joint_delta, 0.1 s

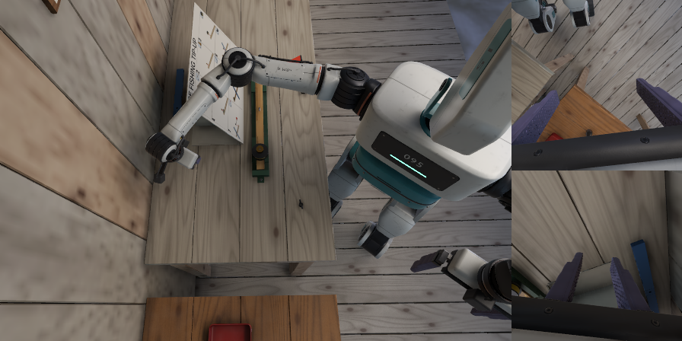R joints 106 63 -115 67 -89 102 -7, 424 -566 86, -30 -17 -94, 16 -98 12, 46. L joints -25 140 57 105 138 -94 52, 359 200 321, 0 0 -100, 0 100 0, 128. Torso joints 318. Base. Camera 624 -72 1074, -28 -27 -92, -63 78 -4

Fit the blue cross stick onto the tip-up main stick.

R495488469459432450292500 L500500500501500500500500
